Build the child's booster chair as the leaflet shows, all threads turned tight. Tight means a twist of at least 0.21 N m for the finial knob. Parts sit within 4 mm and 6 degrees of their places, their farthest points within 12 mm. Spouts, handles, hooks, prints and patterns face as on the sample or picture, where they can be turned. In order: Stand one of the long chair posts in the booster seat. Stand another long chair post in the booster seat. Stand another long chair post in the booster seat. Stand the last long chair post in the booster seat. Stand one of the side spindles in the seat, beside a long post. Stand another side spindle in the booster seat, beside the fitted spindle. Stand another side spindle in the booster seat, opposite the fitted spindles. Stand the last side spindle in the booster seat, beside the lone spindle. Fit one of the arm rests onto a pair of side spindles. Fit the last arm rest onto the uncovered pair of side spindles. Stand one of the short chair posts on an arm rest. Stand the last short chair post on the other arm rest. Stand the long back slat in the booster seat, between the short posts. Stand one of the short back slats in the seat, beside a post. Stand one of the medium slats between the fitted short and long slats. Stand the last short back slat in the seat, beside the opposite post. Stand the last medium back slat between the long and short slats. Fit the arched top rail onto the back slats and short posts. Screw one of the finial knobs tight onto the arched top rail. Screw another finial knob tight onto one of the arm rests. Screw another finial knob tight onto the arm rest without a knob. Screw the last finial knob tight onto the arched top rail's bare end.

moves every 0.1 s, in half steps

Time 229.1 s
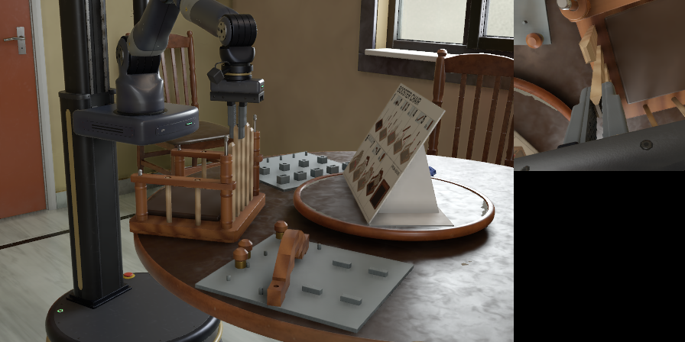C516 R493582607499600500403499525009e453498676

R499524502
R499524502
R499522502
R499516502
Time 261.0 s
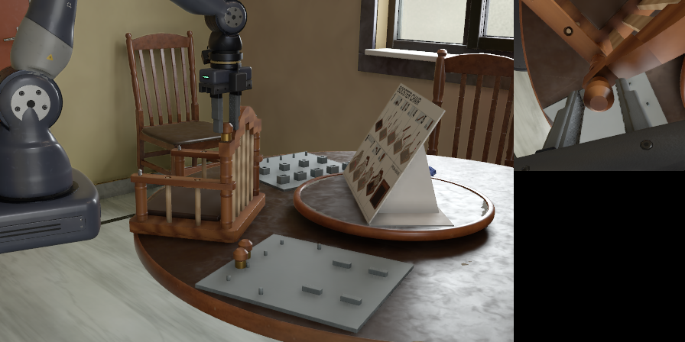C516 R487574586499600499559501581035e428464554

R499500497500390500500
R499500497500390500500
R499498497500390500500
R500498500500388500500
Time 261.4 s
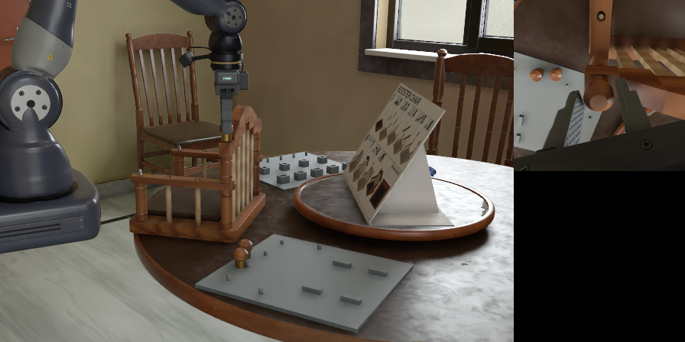C516 R487574586500600499480501598035e428464554

R498500499500388500500
R498500499500390500500
R499500497500390500500
R501498498500390500500
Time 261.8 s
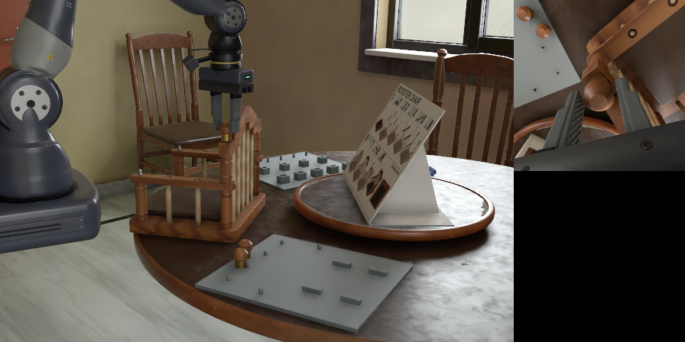C516 R487574586500600500414500551035e428464554

R500498500500388500500
R498500499500390500500
R498500499500388500500
R499500497500390500500
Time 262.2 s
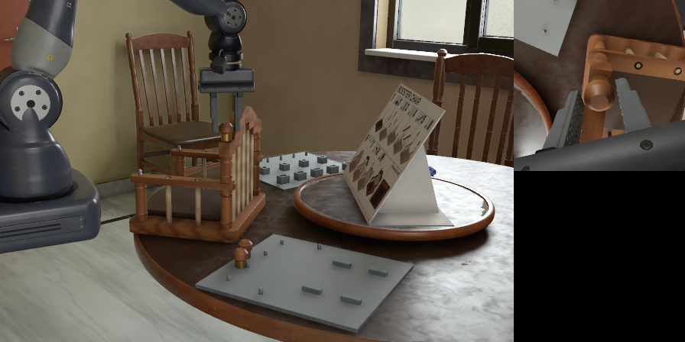C516 R487574586500600500405500470035e428464554

R501498498500390500500
R501498498500390500500
R498500499500390500500
R498500499500388500500
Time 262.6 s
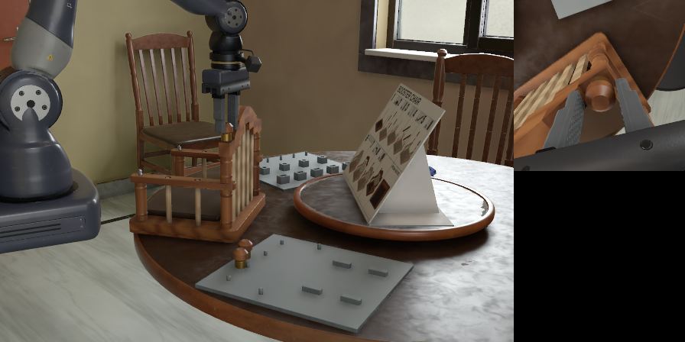C516 R487574586499600500458499409035e428464554

R498498499500388500500
R501498498501398498500
R501500498501434498500
hold
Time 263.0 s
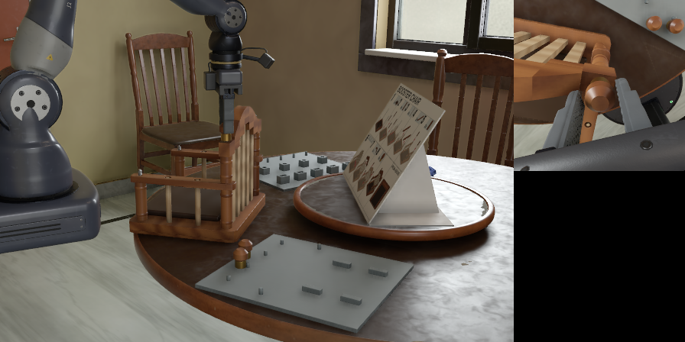C516 R487574586500600500526500403035e428464554

hold
R498498499500500500465
hold
hold
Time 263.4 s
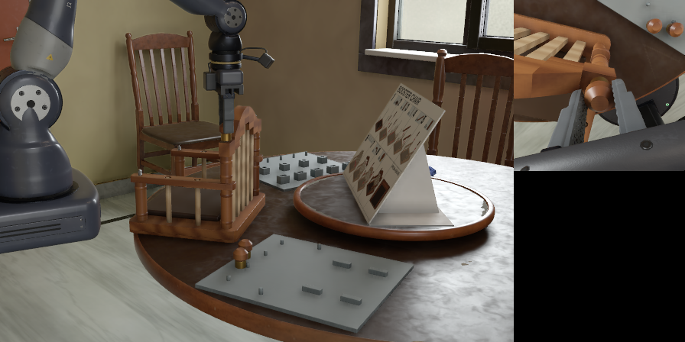C516 R487574586500600500527500404028e428464554

hold
hold
hold
R498500499500546500500
R498500499500594500500
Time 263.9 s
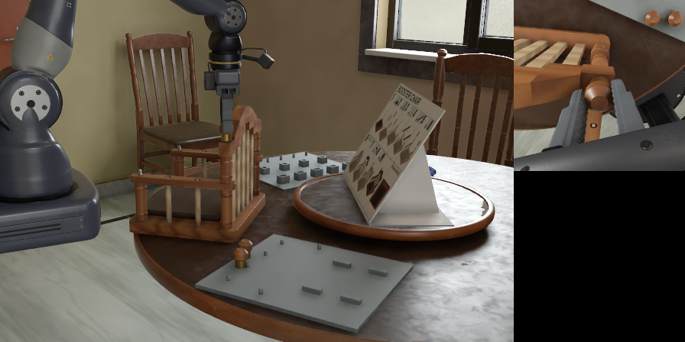C516 R487574586500600500504500400027e428464554

R498500499500610500500
R500500500500610500500
R500500500502612501500
R500500500500612500500
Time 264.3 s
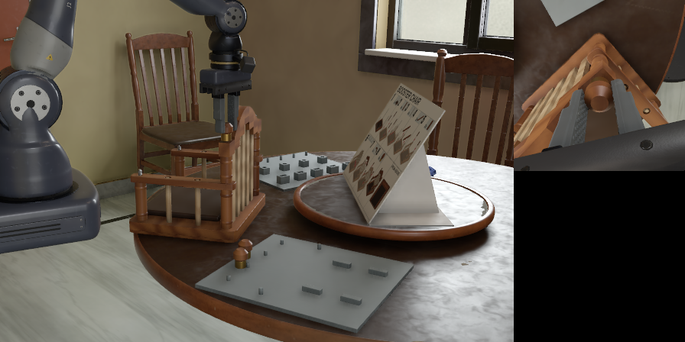C516 R487574586500600499428499430027e428464554

R499500502500612500500
R499500502502610501500
R499500502502610501500
R499500502500612500500
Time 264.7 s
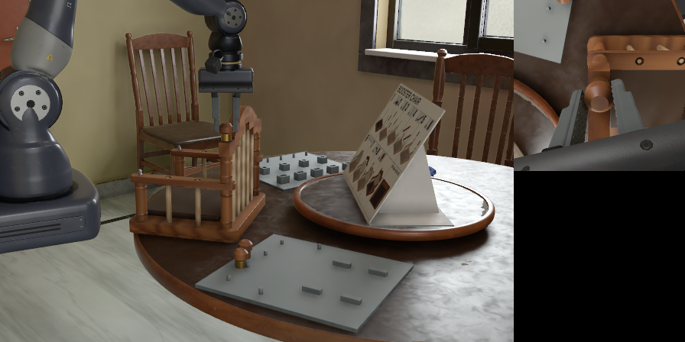C516 R487574586499600499400499505027e428464554

R500500500500612500500
R500500500500612500500
R502500501500612500500
R502500501501612498500
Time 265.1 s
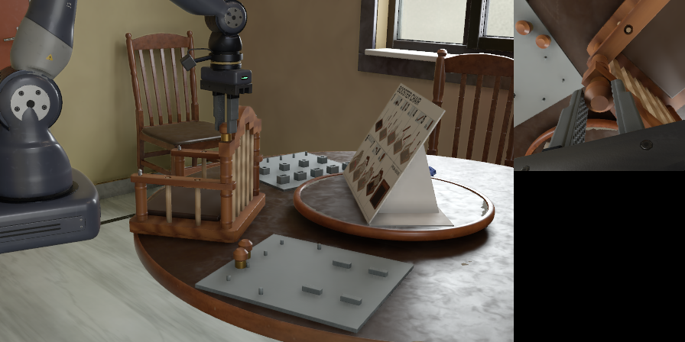C516 R487574586499600499437500578027e428464554

R502500501501610498500
R502500501500612500500
R502500501500610500500
R502500501501610498500
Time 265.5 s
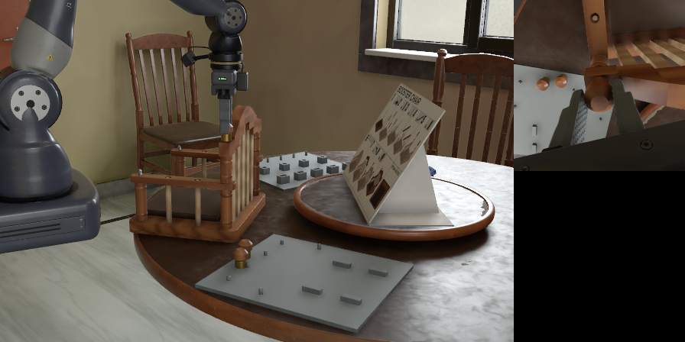C516 R487574586499600500515500599027e428464554

R502500501500612500500
R501500498500614500500
R501500498500612500500
R501500498500610500500
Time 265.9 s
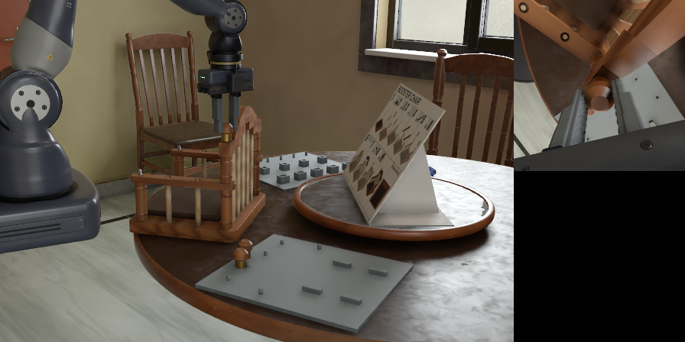C516 R487574586499600500584501555027e428464554

R501500498500612500500
R501500498500612500500
R501500498500610500500
R501500498500610500500
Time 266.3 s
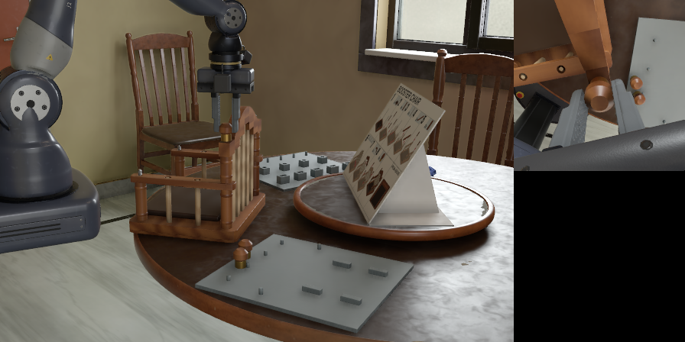C516 R487574586500600500597500475027e428464554

R500500500500610500500
R500500500500604500510
R498500499500566500508
hold
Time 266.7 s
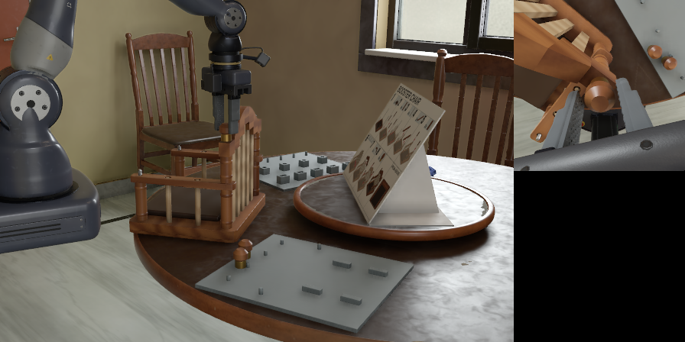C516 R487574586500600500565500424035e428464554

hold
hold
hold
R501498498500454500500
R501498498500408500500
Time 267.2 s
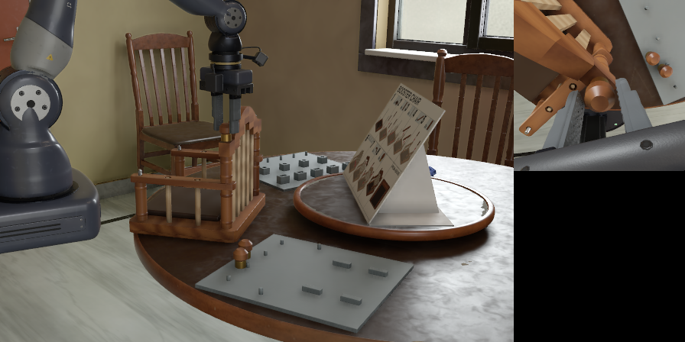C516 R487574586500600500581500442035e428464554

R498500499500392500500
R498500499500390500500
R499498497500388500500
R501498498500390500500
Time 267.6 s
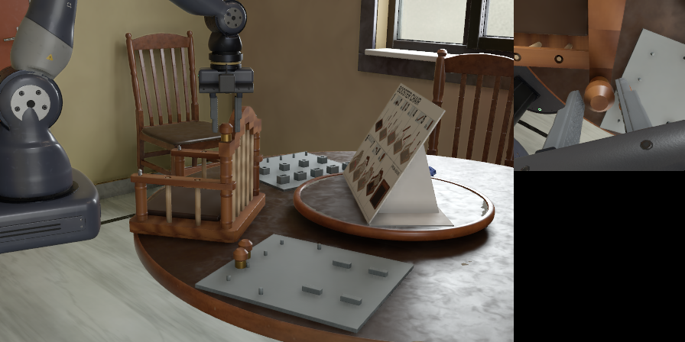C516 R487574586500600500598500521035e428464554

R500500500500390500500
R498500499500390500500
R498500499500386500500
R501498498500388500500
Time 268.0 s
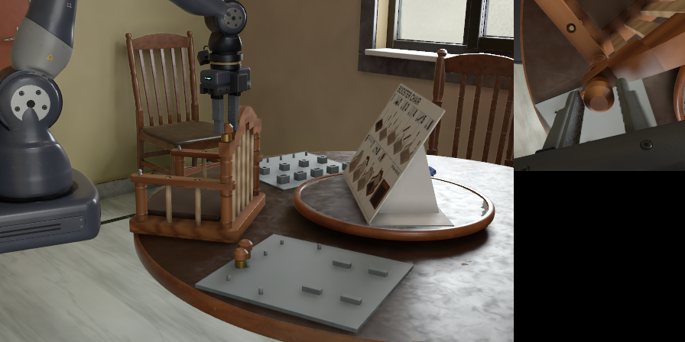C516 R487574586500600500550501586035e428464554

R501498498500390500500
R499500497500390500500
R498500499500390500500
R498500499500390500500
